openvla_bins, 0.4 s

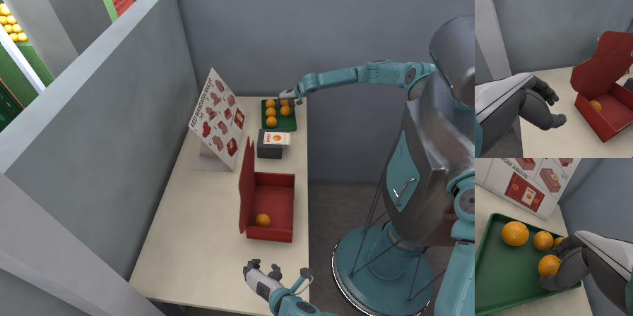R 241 -243 1416, 5 63 77, -77 -47 43, 44, tips 15 15 124, 21 74 125, 4 74 126. L 79 301 784, 24 -5 97, 97 11 -23, 31, tips 15 -24 124, 21 -70 125, 5 -70 125. Base. Camera 952, -10 -67 -74

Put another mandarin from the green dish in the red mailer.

116 120 65 126 112 114 77 128 128 128 128 128 128 128 128 128 128 128 128 128 128 128 82 128 128 128 128 128 128 128 128 128 128 128 128
